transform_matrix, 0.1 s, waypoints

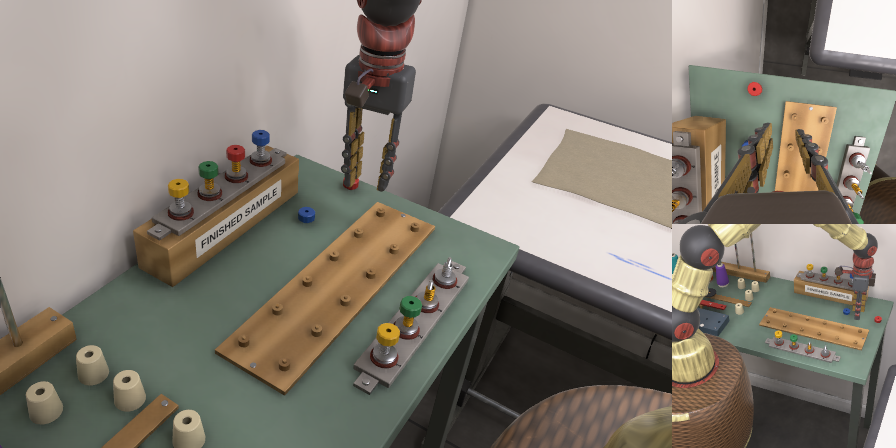R 548 -391 90, -1 1 -100, -98 -19 1, 37. Camera 147 349 623, 42 -68 -60, -82 -57 7
matrix: 0.188 -0.982 -0.010 0.548 -0.982 -0.188 0.009 -0.391 -0.011 0.008 -1.000 0.090; gripper: 0.037

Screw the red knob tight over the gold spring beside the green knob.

matrix: 0.581 -0.814 -0.004 0.607 -0.814 -0.581 0.003 -0.449 -0.005 0.001 -1.000 0.073
